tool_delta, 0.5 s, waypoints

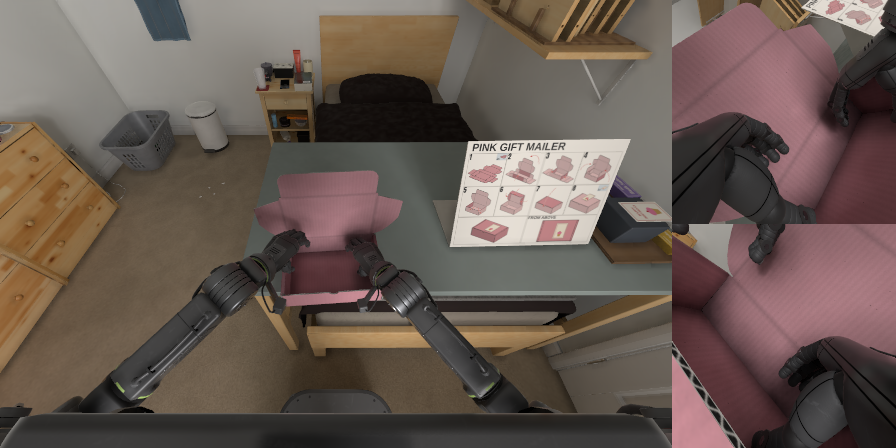R 51 597 341, -20 89 40, -40 -45 80, 55, tips 13 5 104, 18 73 105, 3 73 105, -10 74 102, -23 75 92. L -91 527 312, 19 91 38, -46 42 -78, 55, tips 12 -5 105, 18 -73 105, 4 -73 105, -10 -74 102, -24 -87 86. Base. Head 0 52. Camera 1437, 0 79 62, 100 0 0

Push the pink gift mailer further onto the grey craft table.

R497500501498498506501t500501500i500500500m500500500r500500500l500501500 L500507568505491476499t500500500i500500500m500500500l500507504 B500500500
